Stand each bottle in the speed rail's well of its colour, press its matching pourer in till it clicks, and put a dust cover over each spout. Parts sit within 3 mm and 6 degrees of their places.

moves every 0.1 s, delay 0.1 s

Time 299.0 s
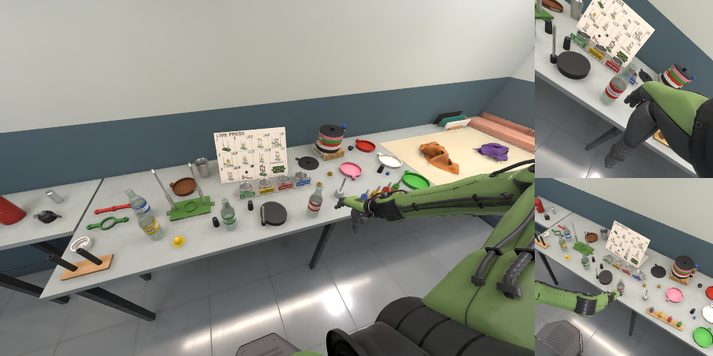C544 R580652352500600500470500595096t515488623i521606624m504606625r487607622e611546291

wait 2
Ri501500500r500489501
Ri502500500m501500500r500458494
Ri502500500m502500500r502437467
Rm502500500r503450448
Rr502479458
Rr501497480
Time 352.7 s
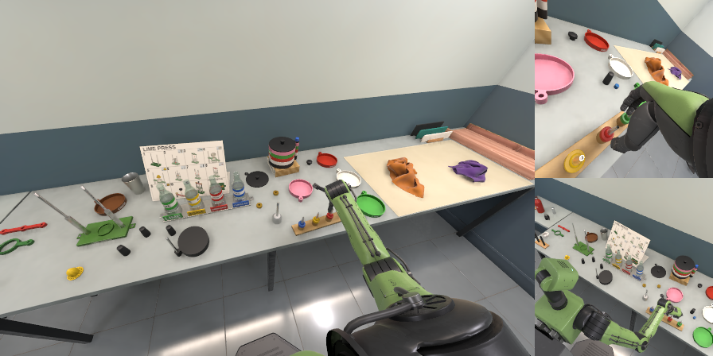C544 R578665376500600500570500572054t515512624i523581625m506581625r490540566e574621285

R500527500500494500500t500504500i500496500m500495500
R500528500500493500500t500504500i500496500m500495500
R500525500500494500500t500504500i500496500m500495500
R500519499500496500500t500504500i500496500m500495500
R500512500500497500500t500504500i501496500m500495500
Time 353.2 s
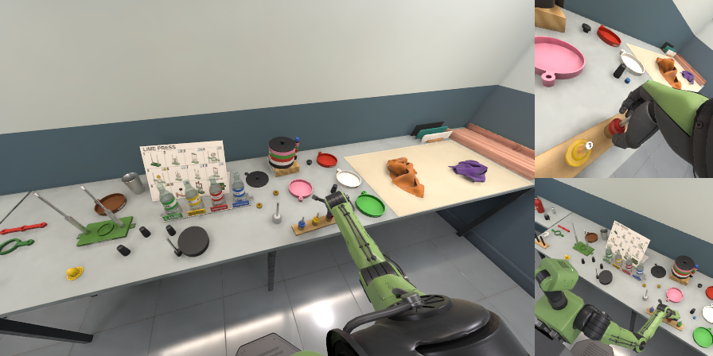C544 R578679376500600500561500579039t515519624i523574625m506572625r490540566e572623283

R500506500t500504500i501496500m500495500
Rt500504500i500496500m500495500
Rt500504500i500496500m500495500
Rt499499500i500496500m500501500
Ri500496501m500501500
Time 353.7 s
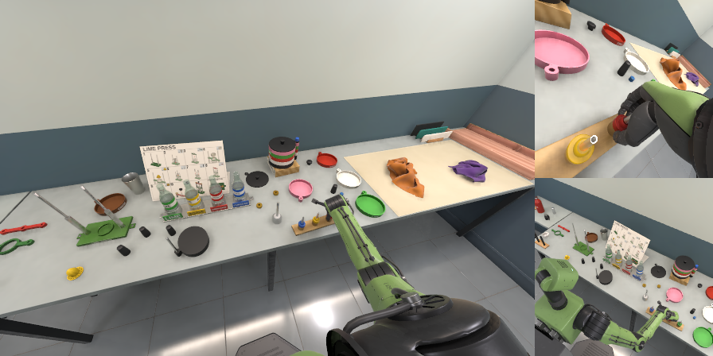C544 R578682376500600500559500581028t516524625i524568625m506566626r490540566e571623283

Rt500503499i500501500m500498499
R500498499t501515497i499497499m500492498r500500499
R500490500500502500500t502519496i499494498m500491497r500500497
R499480501500504500500t502520495i499491497m500490496
R496474503501504500500t502522493i498489496m499488495r500500497
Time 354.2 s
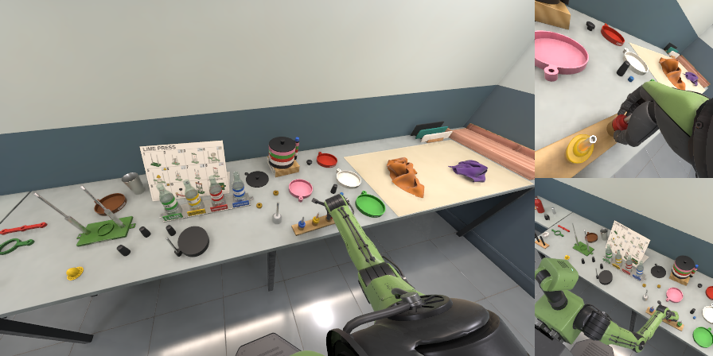C544 R578681376500600500560500580026t515525624i524566625m506566626r490540565e572623283

R491473505t502523493m499487495r500500497
R479473510500496500500i498489497
R467474515499490500500t502524492r500500497
R458477516499486500500r500501497
R454479515500484500500
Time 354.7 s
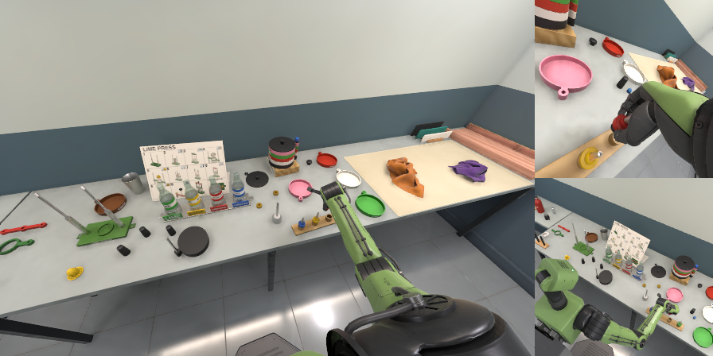C544 R569666380500600500557500582025t516526624i523566625m506565625r490540560e569622287

R452480513500483500500
R451481511500483500500i499488496r500501498
R450483510500483500500
R449484509500483500500
R448484507500483500500r500501499
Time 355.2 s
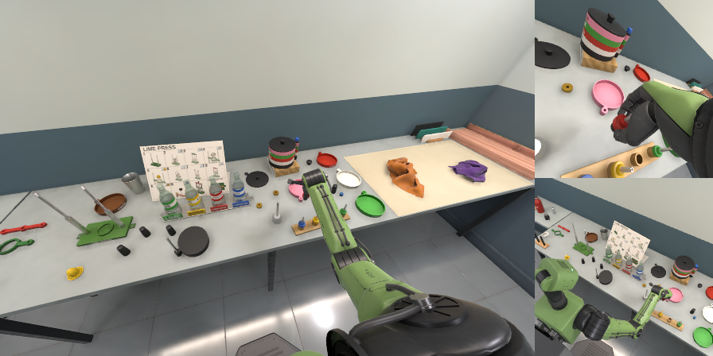C544 R544655387500600500529500596024t516526624i524566625m506565625r490542557e555622293

R448484506500483500500
R448485506500484501500
R448485505500484501500
R448485505500484500500
R449485504500484500500
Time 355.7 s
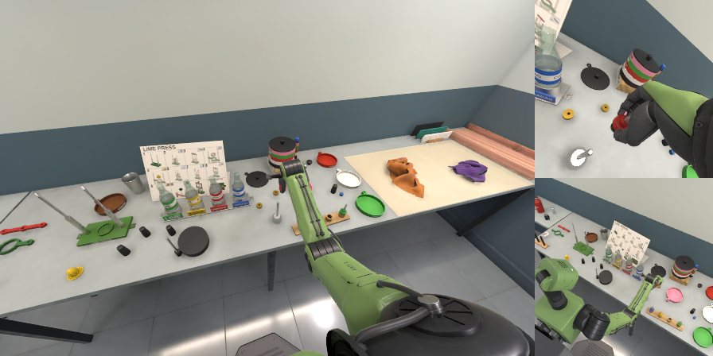C544 R516647391500600500497500600024t516526624i524566625m506565625r490543556e537620299

R448485503501485501500
R448485502500485501500
R448485502500485500500
R448485501500485500500
R448486500500486501500
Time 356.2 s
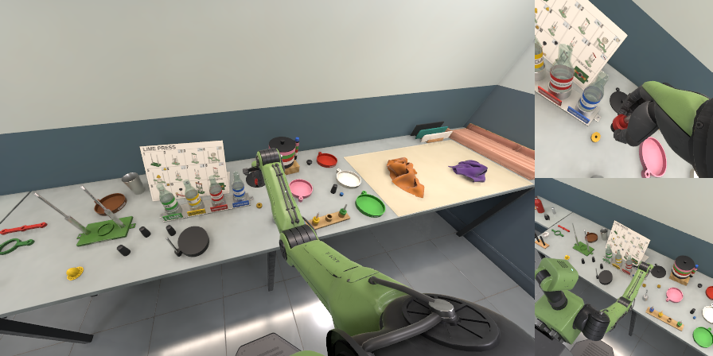C544 R488639393500600500468500595024t516526624i524566625m506565625r490543556e520612305

R449486500500487501500
R453486500500489501500t500524493
R458488499500490500500t501525491i498487496m500486494
R468491498500493500500
R479494499500496501500
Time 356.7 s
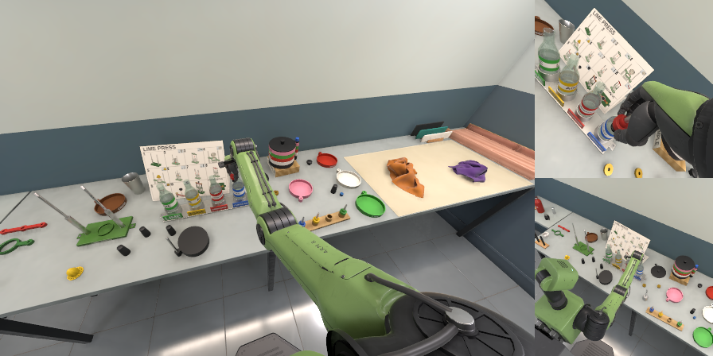C544 R462631393500600500447501585024t515526624i524566625m506565625r490543556e506599309

R489497499501498501500
R497499499
hold
hold
B501500501
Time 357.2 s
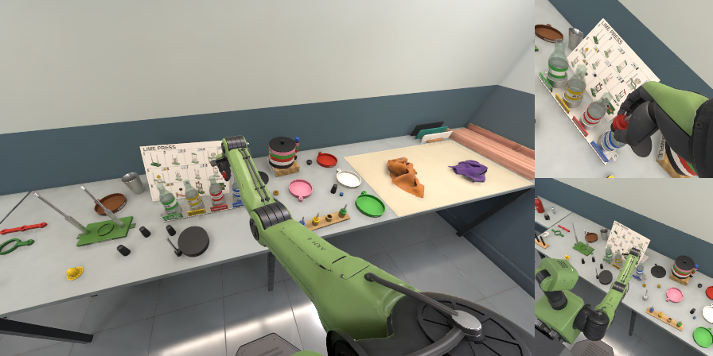C544 R456630393500600500444500583024t515526624i524566625m506565625r490543556e503596310

B510500508
B524500520
R498502503 B534501530
R496505506 B535501531
B525501521
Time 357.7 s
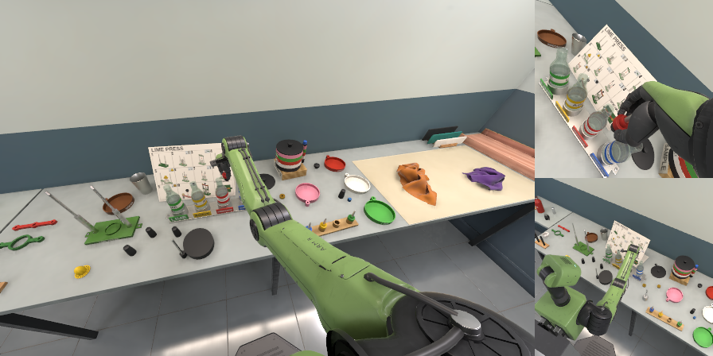C544 R456629393499600501444499583024t515526624i524566625m506565625r490543556e502596311

R501498498
hold
hold
hold
hold
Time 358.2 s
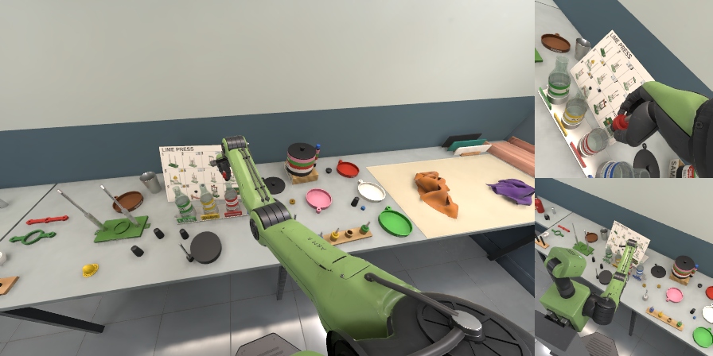C544 R456629393500600501444499583024t515526624i524566625m506565625r490543556e502596311

hold
hold
R502497497500500500500
hold
hold
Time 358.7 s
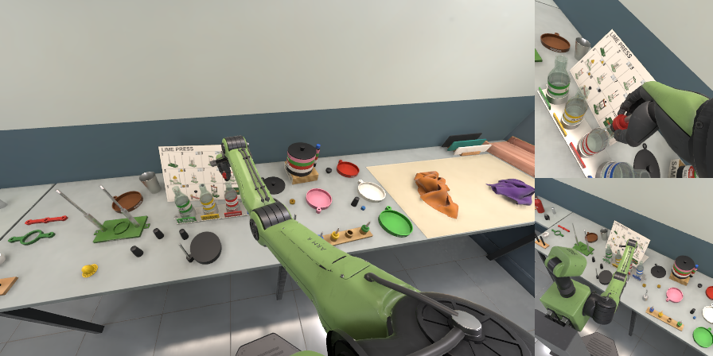C544 R456630393500600500444500583024t515526624i524566625m506565625r490543556e503596310

R499507502
R500513502
R501513500
R501511499
R501511499t503525492
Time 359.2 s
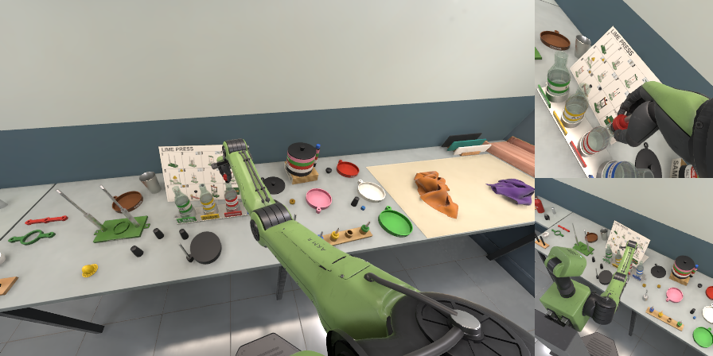C544 R456634393500600500444500583024t515526624i524566625m506565625r490543556e503597309

R500512500
R500513501500501500500
R500512501
R500511500
R500513498t502527491i497486496m499486494
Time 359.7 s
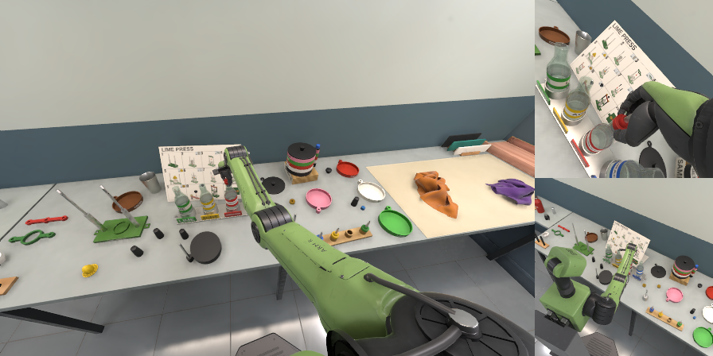C544 R456640393500600500445499583024t516526624i524566625m506565625r490543556e504598309

R500514499t502530489i497485495m499484493
R500513499t502532488i497484495
R501507499
R501501499
R501501500
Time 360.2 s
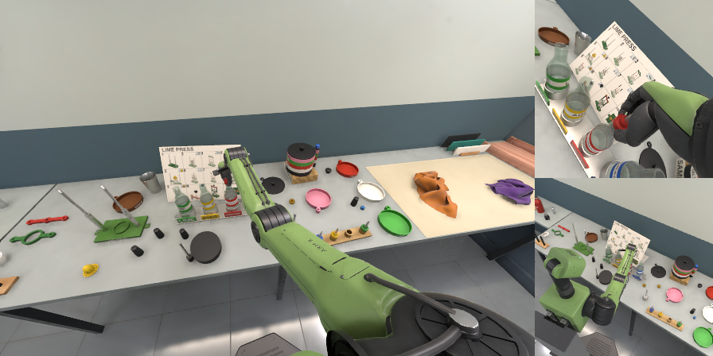C544 R456640394499600501445499583024t516526624i523566625m505564625r490543556e504598310

R500501500
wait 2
Rt502530489
R500500500t501515496i499492498m500492497
R500499500t500499500i500501500m500500501
R500498500t500499500i500502500m500502500
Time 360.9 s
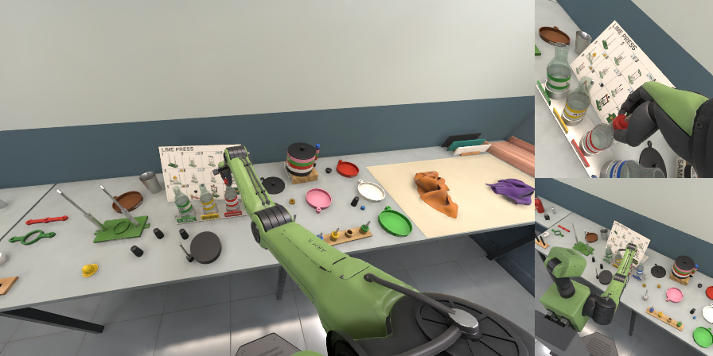C544 R456639393500600500445500583024t516526624i523566625m505564625r490543556e504598309

R500497500500500500500t500498500i500503500m500503500
R500494500t500498500i500503500m500503499
R499491500t500498500
R499489500m500502500r500499502
R499490500t499500500m501502500r500499505
